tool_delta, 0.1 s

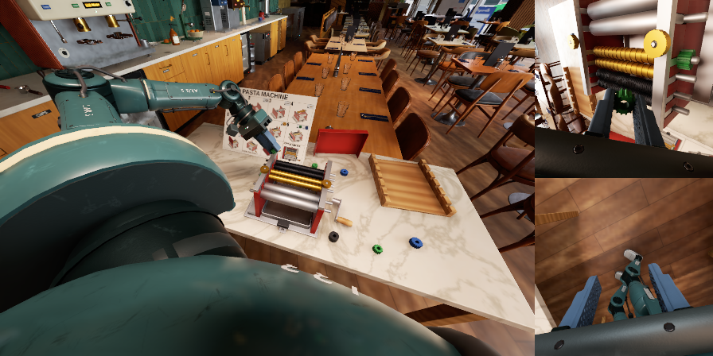R 452 315 -248, -2 100 -2, -23 -3 -97, 59. L 20 354 474, 65 72 -25, -57 67 47, 23. Base. Head 48 46. Camera 568, 0 72 69, 100 0 0

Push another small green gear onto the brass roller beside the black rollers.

R500500500500500500500 L513543489529494491477 B500500500 E499500
